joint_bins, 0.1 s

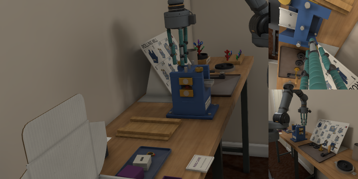R joints 42 -68 19 96 -21 78 -146, 490 55 202, -1 1 -100, 50 87 0, 33. Torso joints 743. Base. Camera 82 1393 511, 41 -87 -28, -91 -39 -12

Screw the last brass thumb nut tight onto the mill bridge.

128 128 128 128 128 128 128 42 128 128 128 128
